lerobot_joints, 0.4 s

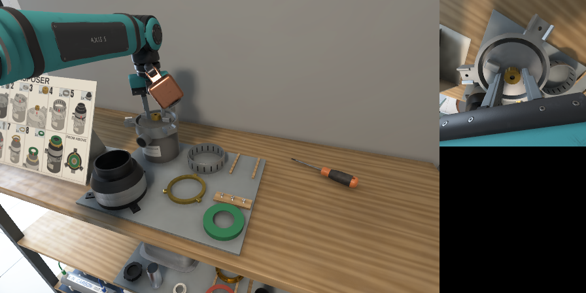R joints -1 16 78 0 86 142, 818 10 161, 0 0 -100, 62 -78 0, 34. Base. Camera 257 -358 461, 80 23 -55, 28 -96 0
{"j1.pos": -0.8, "j2.pos": 15.5, "j3.pos": 78.4, "j4.pos": -0.1, "j5.pos": 85.8, "j6.pos": 142.2, "grip.pos": 31, "forward.pos": 0.0, "left.pos": 0.0, "turn_left.pos": 0.0}

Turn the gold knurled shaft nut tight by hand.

{"j1.pos": -0.8, "j2.pos": 15.6, "j3.pos": 77.1, "j4.pos": 0.0, "j5.pos": 87.0, "j6.pos": 94.6, "grip.pos": 31, "forward.pos": 0.1, "left.pos": 0.0, "turn_left.pos": 0.0}
